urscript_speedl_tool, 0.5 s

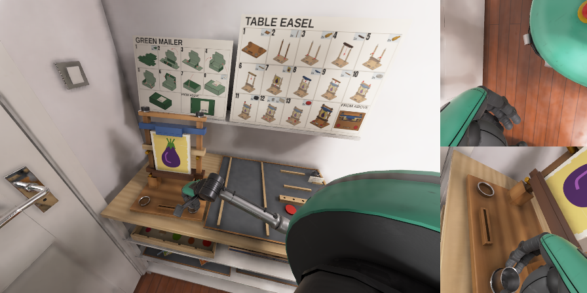R -85 527 350, 3 100 5, -70 -1 72, 29, tips 14 25 124, 24 68 125, 7 69 125, -10 43 56, -22 42 51. L -273 962 -326, 27 72 -65, 50 -67 -54, 25, tips 15 -27 124, 21 -67 126, 4 -66 125, -12 -68 122, -27 -70 109. Base. Head -36 31. Camera 1361, 3 57 82, 100 -5 0

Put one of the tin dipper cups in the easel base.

speedl(in_tool([0.000, 0.000, 0.000, 0.00, 0.00, 0.00]), a=5) # right
rq_move(161) # right
set_thumb([-0.002, -0.034, 0.006]) # right
set_index([0.003, 0.021, 0.004]) # right
set_middle([0.001, 0.020, 0.005]) # right
set_ring([0.000, 0.000, 0.000]) # right
set_little([0.000, 0.000, 0.000]) # right
speedl(in_tool([0.000, 0.000, 0.000, 0.00, 0.00, 0.00]), a=5) # left
rq_move(188) # left
set_thumb([0.000, 0.000, 0.000]) # left
set_index([0.000, 0.000, 0.000]) # left
set_middle([0.000, 0.000, 0.000]) # left
set_ring([0.000, 0.000, 0.000]) # left
set_little([0.000, 0.000, 0.000]) # left
set_base([0.000, 0.000, 0.000])
set_head([0.00, 0.00])
